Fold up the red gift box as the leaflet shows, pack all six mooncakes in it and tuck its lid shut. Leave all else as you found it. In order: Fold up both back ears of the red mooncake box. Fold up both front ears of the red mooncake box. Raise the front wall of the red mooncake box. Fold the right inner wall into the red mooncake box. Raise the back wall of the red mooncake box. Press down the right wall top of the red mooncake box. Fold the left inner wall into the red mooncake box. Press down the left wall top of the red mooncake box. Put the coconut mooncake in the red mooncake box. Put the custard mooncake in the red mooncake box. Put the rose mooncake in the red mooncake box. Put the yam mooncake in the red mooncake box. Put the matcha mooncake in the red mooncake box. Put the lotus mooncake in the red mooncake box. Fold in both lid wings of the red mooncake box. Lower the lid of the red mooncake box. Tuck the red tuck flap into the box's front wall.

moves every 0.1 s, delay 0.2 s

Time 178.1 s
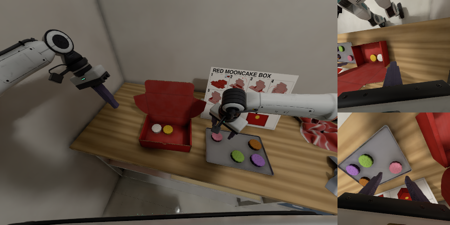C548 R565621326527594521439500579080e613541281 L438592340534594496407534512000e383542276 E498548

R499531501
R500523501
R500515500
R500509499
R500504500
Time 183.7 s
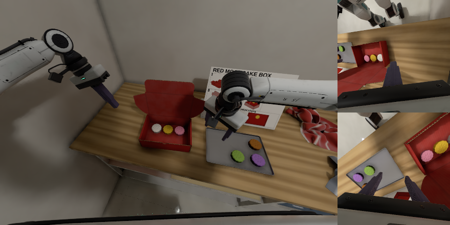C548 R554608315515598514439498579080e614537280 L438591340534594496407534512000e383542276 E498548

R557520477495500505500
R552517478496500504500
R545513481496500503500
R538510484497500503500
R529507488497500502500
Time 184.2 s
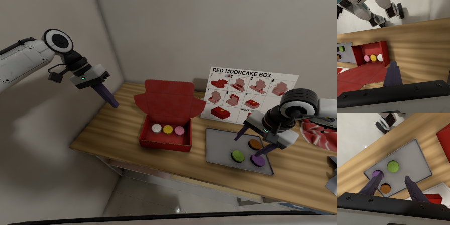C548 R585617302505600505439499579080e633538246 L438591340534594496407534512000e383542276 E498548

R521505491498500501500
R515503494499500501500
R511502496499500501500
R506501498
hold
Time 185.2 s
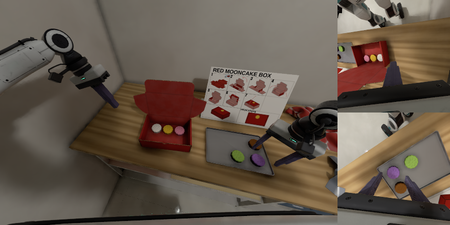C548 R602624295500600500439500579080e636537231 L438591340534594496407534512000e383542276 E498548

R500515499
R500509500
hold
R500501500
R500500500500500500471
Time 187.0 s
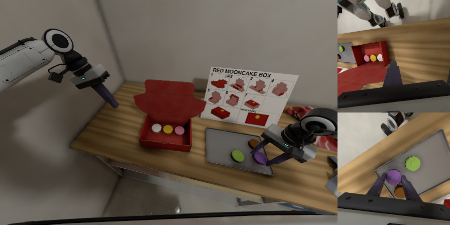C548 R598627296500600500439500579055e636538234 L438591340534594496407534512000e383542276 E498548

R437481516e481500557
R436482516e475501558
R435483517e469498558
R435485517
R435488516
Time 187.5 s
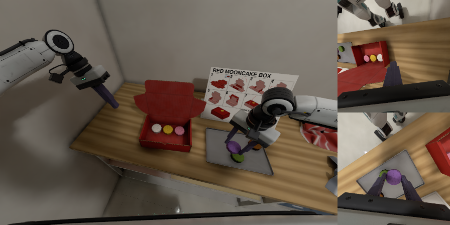C548 R566617304501600500439501579055e627539262 L438592340534594496407534512000e383542276 E498548

R434491516
R434495517
R434500517
R434504518
R434506518502500501500
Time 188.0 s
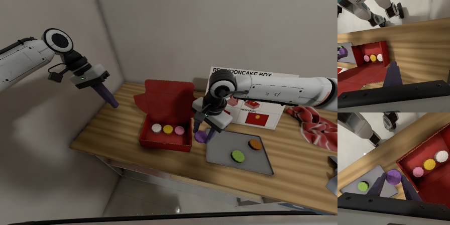C548 R530611313501600499439501579055e601538291 L438591340534594496407534512000e383541276 E498548

R437508518
R442509517
R449510515
R456511512
R469518507
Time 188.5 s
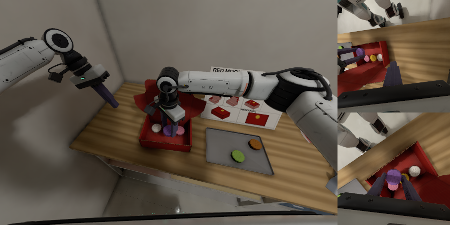C548 R496614322501600500439501579055e567541303 L438591340534594496407534512000e383541276 E498548

R481526503
R489532499500500501500
R493533497
R496527498
R499520499
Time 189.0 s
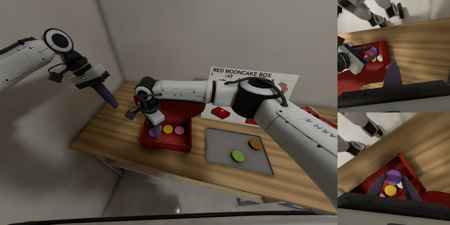C548 R480625324501600500439501579055e550548302 L438591340534594496407534512000e383541276 E498548

R500513500
R500508500500499500515
R500504500500499500509
hold
R501500500
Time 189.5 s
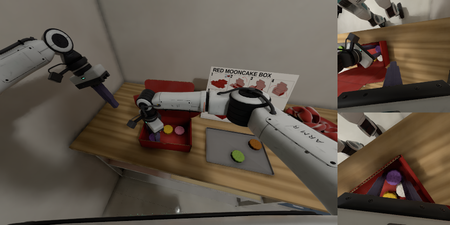C548 R479635324500600500439500579055e548553301 L438591340534594496407534512000e383541276 E498548

hold
hold
hold
hold
R501484501
R503467502
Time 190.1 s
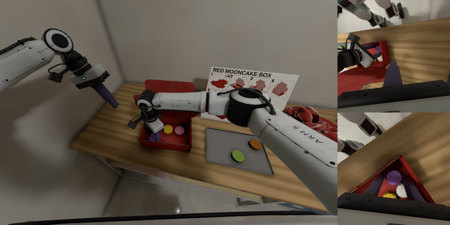C548 R479636324500600500438500579064e549553301 L438591340534594496407534512000e383541276 E498548

R507457504
R514458504
R529468497
R546480488
R558488483500501500500
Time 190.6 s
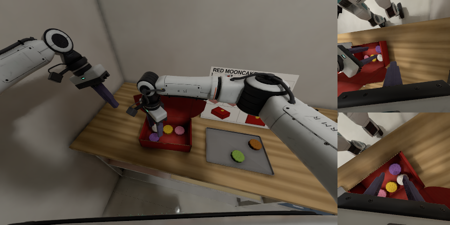C548 R484617325500600500438500579064e554544303 L438591340534594496407534512000e383541276 E498548

R564491482500501500507
R566493481e565491482
R566495481499500499516
R567498481
R567502482
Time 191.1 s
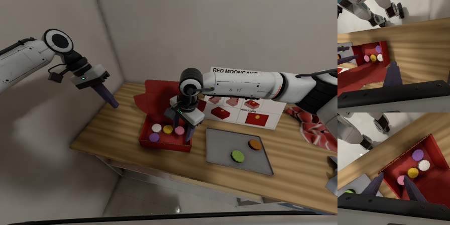C549 R513612317499600501439498579071e586540298 L438591340534594496407534512000e383542276 E498548

R567507483
R566511483
R563514483
R559516485
R552514487
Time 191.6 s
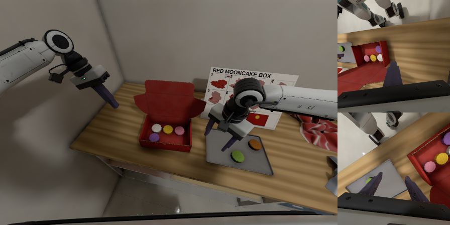C548 R552614307499600501439499579080e617539276 L438592340534594496407534512000e383542276 E498548

R544511488499500499500
R534508491
R527506493
R520505495
R514504497
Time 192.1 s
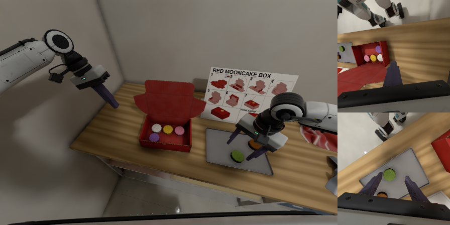C548 R576620300500600500439500579080e631540253 L438592340534594496407534512000e383542276 E498548

R508502498
hold
hold
hold
R499515501
R498529502
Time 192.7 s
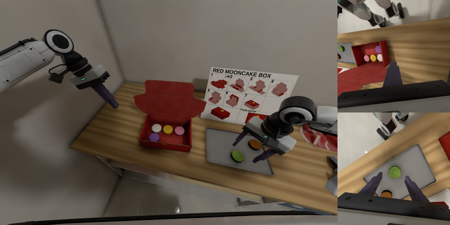C548 R581622299500600500439500579080e633539247 L438592340534594496407534512000e383542276 E498548

R498531501
R499523500e499502505
R500515500
R500508501
R500504500
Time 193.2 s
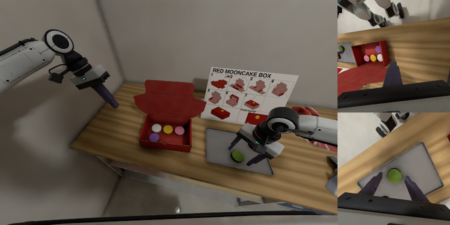C549 R581634299500600500439500579080e632542250 L438592340534594496407534512000e383542276 E498548

hold
R500500500
R500500500500500500471
hold
hold
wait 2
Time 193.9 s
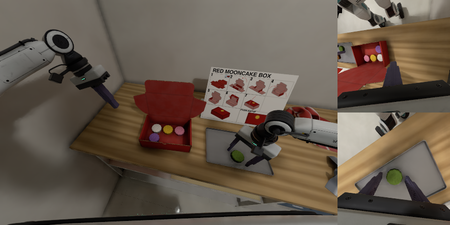C548 R581636299500600500439500579080e632542251 L438592340534594496407534512000e383542276 E498548

hold
hold
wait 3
R500486500
R497472500
R488462503
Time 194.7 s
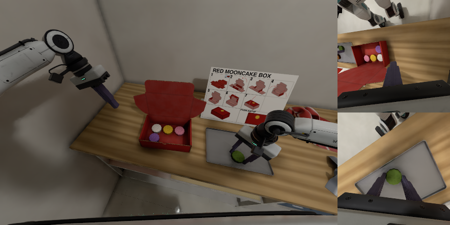C548 R581635299500600500439500579055e632542251 L438592340534594496407534512000e383542276 E498548

R476459507
R460461511
R448466515e479492548
R441475517
R437484518
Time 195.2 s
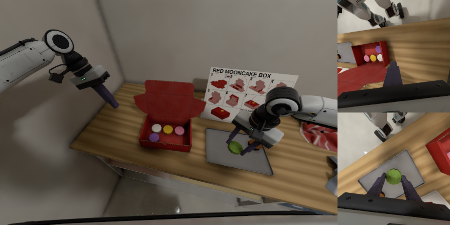C548 R570617302500600500439500579055e629539257 L438592340534594496407534512000e383542276 E498548

R435493518
R435500519
R435506519e445501542
R435510519e444502535
R437511519e443506528
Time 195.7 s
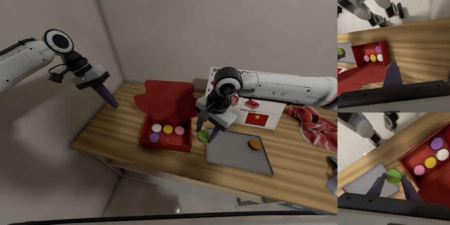C548 R533609313501600499439501579055e606538287 L438592340534594496407534512000e383542276 E498548

R442512518e445509521
R449513517
R457514514
R471520508
R485528502
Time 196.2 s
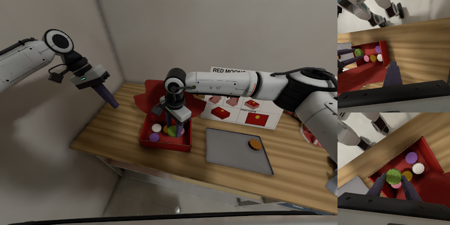C549 R501615322501600499439501579055e575541301 L438591340534594496407534512000e383542276 E498548

R495533498
R499533496
R500527497
R500520499
R500513500
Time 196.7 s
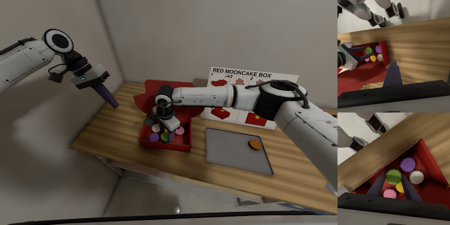C548 R495631322500600500439500579055e566548302 L438591340534594496407534512000e383542276 E498548

R500508500500500500514
R500503500500500500509
hold
hold
R501500501
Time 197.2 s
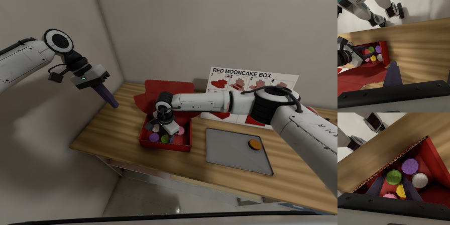C548 R495636322500600500439500579068e565552301 L438591340534594496407534512000e383542276 E498548

hold
hold
hold
R500484501
R500467502
R502457504
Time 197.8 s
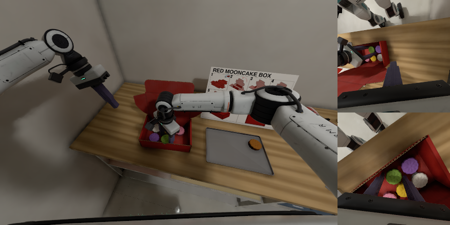C548 R495636322500600500439500579064e565552301 L438591340534594496407534512000e383542276 E498548

R507457505500499500500
R525467499
R545479491500500500500
R560486488501500500500
R565489487
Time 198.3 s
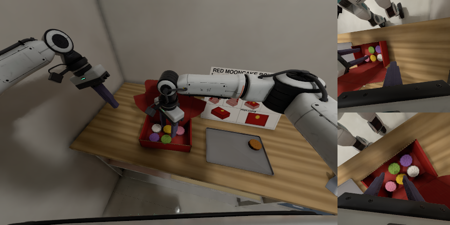C548 R500616323500600500438500579064e572542302 L439591340534594496407534512000e383542276 E498548

R567492487
R568495489499500499516
R569498491
R569501493
R569506495e542497454
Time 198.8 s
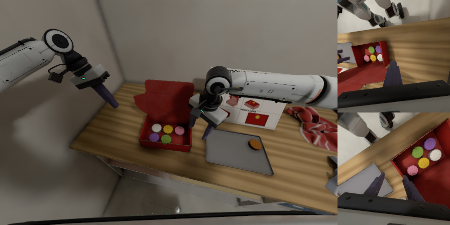C548 R534610317499600502438498578064e605538288 L438591340534594496407534512000e383542276 E498548

R568510497498501499500
R567512499
R567515500
R562514500
R557513499
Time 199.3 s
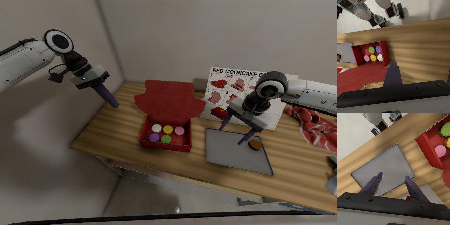C548 R571614315499600500439499579080e626538263 L438592340534594496407534512000e383542276 E498548

R549510499
R541508498
R531505499
R522504499
R516503500
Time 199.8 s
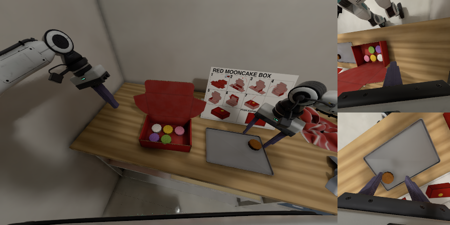C548 R599620314500600500439500579080e633539248 L438592340534594496407534512000e383542276 E498548

R512502500
R507501500
hold
hold
hold
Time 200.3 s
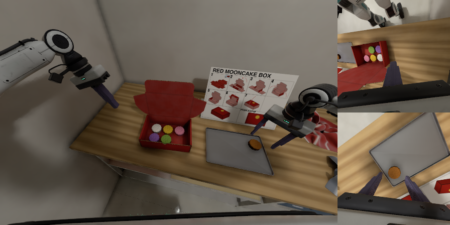C548 R609622314500600500439500579080e634539245 L438592340534594496407534512000e383542276 E498548

R499516501
R499530502
R500531501
R500523500
R500515500
R500509501
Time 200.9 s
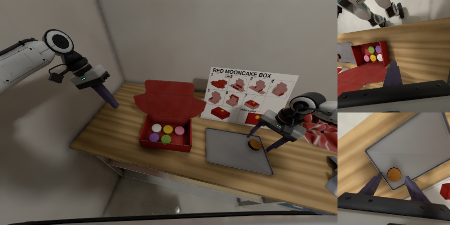C549 R609631314500600500439500579080e633541247 L438592340534594496407534512000e383542276 E498548

hold
hold
R501500499500500500471
hold
R500500500
